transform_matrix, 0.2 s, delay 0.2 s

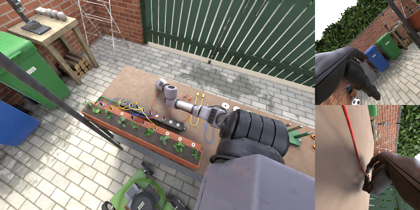R 439 -631 7, 7 -67 -74, 99 -5 14, 2, tips 16 35 108, 22 59 110, 5 44 74, -11 40 66, -27 38 59. L 416 322 138, 55 1 -83, -82 16 -54, 96, tips 15 12 123, 26 -105 124, 5 -106 125, -16 -106 122, -40 -102 103. Base. Head -63 60. Camera 190 -59 782, 23 -44 -87, -89 -45 0
right matrix: 0.130 0.989 0.067 0.439 0.743 -0.053 -0.667 -0.631 -0.656 0.137 -0.742 0.007; gripper: 0.002; thumb: 0.016 0.035 0.108; index: 0.022 0.059 0.110; middle: 0.005 0.044 0.074; ring: -0.011 0.040 0.066; little: -0.027 0.038 0.059
left matrix: -0.131 -0.824 0.552 0.416 -0.986 0.164 0.011 0.322 -0.099 -0.543 -0.834 0.138; gripper: 0.096; thumb: 0.015 0.012 0.123; index: 0.026 -0.105 0.124; middle: 0.005 -0.106 0.125; ring: -0.016 -0.106 0.122; little: -0.040 -0.102 0.103
base: 0.000 0.000 0.000
head: -1.099 1.051

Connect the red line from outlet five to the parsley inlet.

right matrix: 0.130 0.989 0.068 0.439 0.744 -0.052 -0.666 -0.630 -0.656 0.138 -0.743 0.003; gripper: 0.000; thumb: 0.015 0.036 0.108; index: 0.021 0.052 0.110; middle: 0.005 0.043 0.074; ring: -0.012 0.040 0.065; little: -0.027 0.038 0.060
left matrix: -0.131 -0.824 0.551 0.416 -0.986 0.164 0.010 0.322 -0.099 -0.543 -0.834 0.138
head: -1.098 1.051
